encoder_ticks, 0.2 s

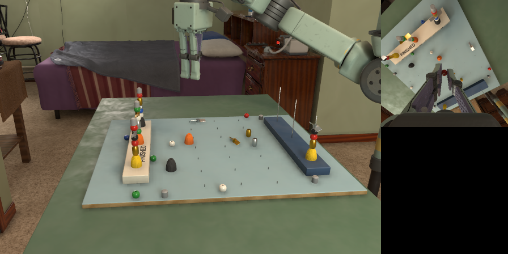R joints 51 111 -69 93 -67 108 -96, 705 -4 184, 1 0 -100, -57 -82 0, 12. Torso joints 600. Base. Camera 774 783 355, -7 -93 -37, -100 8 0
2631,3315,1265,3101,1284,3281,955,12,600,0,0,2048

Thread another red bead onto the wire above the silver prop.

2641,3312,1305,3201,1328,3279,978,8,600,0,0,2048
